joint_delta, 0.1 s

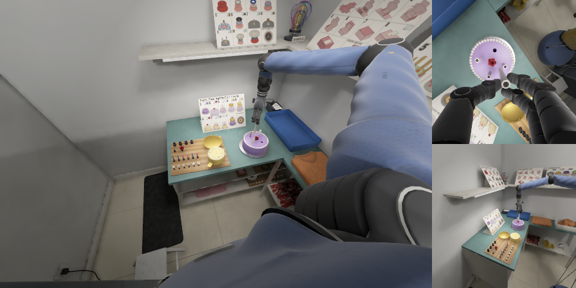R joints 109 67 -123 86 -79 12 -17, 695 -672 293, -10 5 -99, -55 83 10, 1, tips 0 -14 176, 15 14 179, -15 5 176. Torso joints 914. Base. Camera 127 -49 910, 60 -32 -73, -48 -88 0

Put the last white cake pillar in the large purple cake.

R492534491489505486458499t500508497i500490496m500500500 T502 B500500500
